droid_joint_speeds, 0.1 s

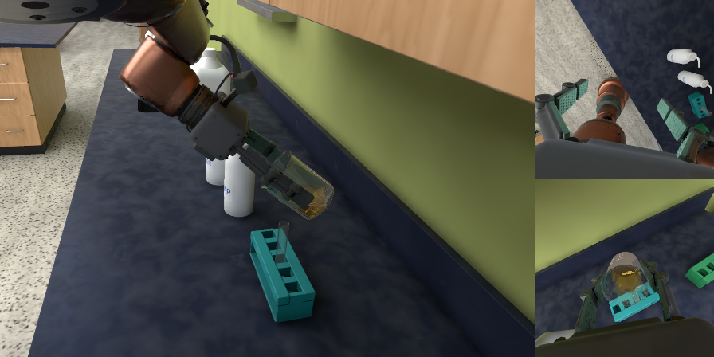R joints 112 103 -121 121 -135 80 -73, 476 -617 208, 40 -70 -59, -87 -49 0, 68. L joints 123 31 -83 71 123 -97 66, 588 -36 417, 0 0 -100, 0 -100 0, 138. Torso joints 483. Camera -41 -828 508, 79 40 -47, 49 -87 7

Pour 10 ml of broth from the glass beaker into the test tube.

[-0.02, 0.03, 0.01, -0.03, -0.01, -0.04, -0.03, 0.57, 0.00, 0.00, 0.00, 0.00, 0.00, 0.00, 0.00, 0.00, 0.000]
